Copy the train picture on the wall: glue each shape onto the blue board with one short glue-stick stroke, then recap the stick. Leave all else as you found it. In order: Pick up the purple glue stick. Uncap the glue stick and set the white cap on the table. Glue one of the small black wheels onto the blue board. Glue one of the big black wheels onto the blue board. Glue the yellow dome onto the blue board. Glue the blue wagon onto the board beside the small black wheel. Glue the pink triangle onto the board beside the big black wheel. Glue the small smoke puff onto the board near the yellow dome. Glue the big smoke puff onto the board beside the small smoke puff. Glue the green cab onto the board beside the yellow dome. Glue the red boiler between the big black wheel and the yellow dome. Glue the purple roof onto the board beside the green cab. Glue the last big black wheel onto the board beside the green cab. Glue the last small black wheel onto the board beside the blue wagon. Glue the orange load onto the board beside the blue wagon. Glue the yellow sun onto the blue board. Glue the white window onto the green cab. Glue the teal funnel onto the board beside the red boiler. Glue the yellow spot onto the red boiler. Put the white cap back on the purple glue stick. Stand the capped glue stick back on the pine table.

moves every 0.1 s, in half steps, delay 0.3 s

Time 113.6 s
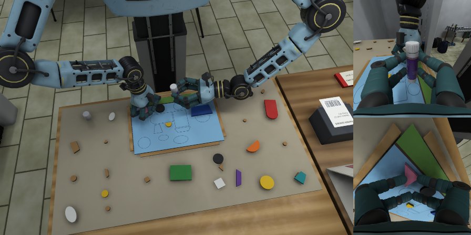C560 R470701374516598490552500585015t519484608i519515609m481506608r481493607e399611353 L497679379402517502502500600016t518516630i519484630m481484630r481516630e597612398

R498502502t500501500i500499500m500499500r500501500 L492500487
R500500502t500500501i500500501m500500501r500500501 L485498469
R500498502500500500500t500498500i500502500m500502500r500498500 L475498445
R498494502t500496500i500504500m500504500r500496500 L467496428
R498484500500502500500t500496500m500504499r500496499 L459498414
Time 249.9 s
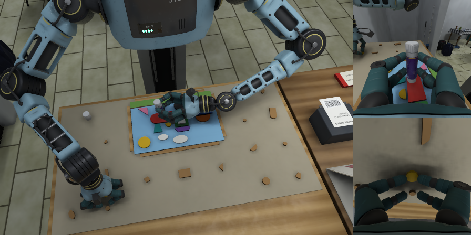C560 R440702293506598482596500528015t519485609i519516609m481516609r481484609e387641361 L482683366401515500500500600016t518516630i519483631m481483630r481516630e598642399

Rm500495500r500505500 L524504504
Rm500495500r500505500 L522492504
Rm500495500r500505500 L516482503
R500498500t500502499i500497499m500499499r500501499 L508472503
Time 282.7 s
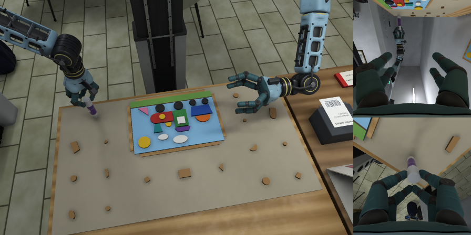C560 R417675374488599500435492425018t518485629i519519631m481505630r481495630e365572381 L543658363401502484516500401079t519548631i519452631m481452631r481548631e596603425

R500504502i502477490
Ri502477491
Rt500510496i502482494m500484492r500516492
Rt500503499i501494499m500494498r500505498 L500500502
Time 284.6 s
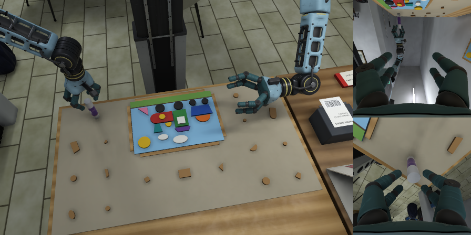C560 R417677374489599500435493425041t519472631i519529631m481528631r481472631e366573381 L543658363401502484516500401079t519548631i519452631m481452631r481548631e596603425

R505440466m500515500
R510446437
R517456412
R518464404
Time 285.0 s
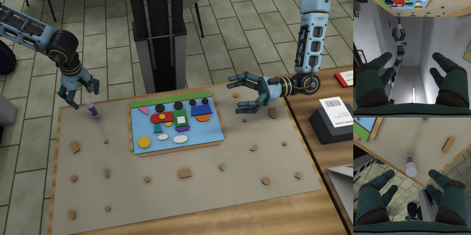C560 R417670373489599500435493425072t519455631i519543632m481543631r481457631e364569384 L543658363401502484516500401079t519548631i519452631m481452631r481548631e596603425

R516474413e515502460
R511480433e514500466
R506488461
hold
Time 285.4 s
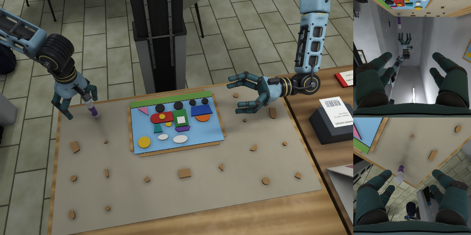C560 R420662358489599500435493425080t519452631i519548631m481548631r481453631e364568382 L543658362401502484516500401079t519548631i519452631m481452631r481548631e596603425

hold
hold
hold
hold
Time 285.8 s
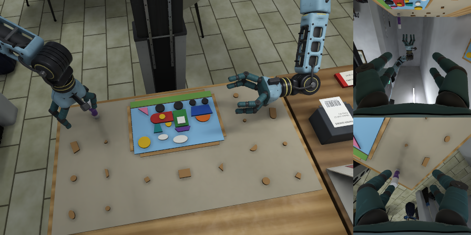C560 R421660351489599500435493425080t519452631i519548631m481548631r481453631e366568377 L543658363401502484516500401079t519548631i519452631m481452631r481548631e597603426

hold
hold
hold
hold
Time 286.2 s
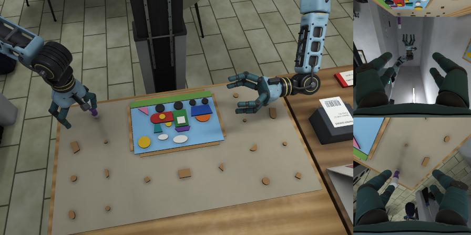C560 R421660351489599500435493425080t519452631i519548631m481548631r481453631e366568377 L543658363401502484516500401079t519548631i519452631m481452631r481548631e597603426

hold
hold
hold
hold
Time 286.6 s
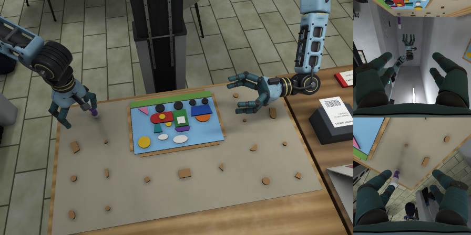C560 R421660351489599500435493425080t519452631i519548631m481548631r481453631e366568377 L543658363401502484516500401079t519548631i519452631m481452631r481548631e597603426

done
